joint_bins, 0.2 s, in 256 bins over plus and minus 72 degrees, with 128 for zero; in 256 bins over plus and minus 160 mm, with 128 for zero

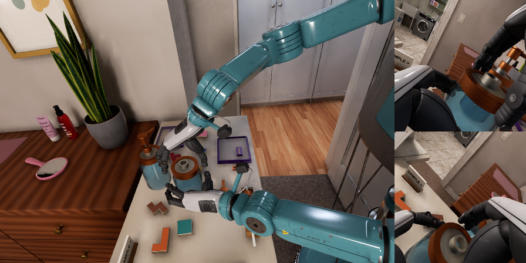R joints 75 9 -79 60 41 -65 56, 629 -45 129, 0 0 -100, 100 2 0, 91, tips 16 -5 124, 24 101 125, 6 100 125. L joints 39 2 -45 50 21 -3 86, 628 -40 68, 32 -89 -31, -94 -34 0, 96, tips 15 10 124, 24 -103 125, 7 -105 126. Torso joints 457. Camera 544 348 521, 7 -80 -59, -99 1 -14

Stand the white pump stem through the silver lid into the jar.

130 129 130 131 130 125 128 186 127 139 128 128 119 128 128 119 128 124 134 129 141 129 122 128 253 128 126 129 128 130 129 128 130 127 128
